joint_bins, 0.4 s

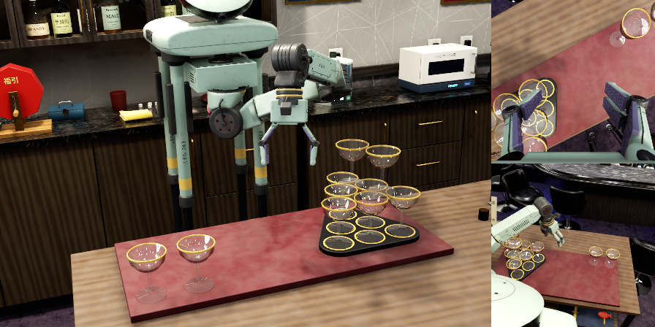R joints -56 109 68 97 72 95 -20, 743 -2 256, 22 -12 -97, -47 -88 0, 101. Torso joints 618. Base. Camera 1957 -476 714, -90 27 -33, 30 95 -5

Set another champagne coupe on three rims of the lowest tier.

172 124 142 110 138 120 142 215 127 128 128 128
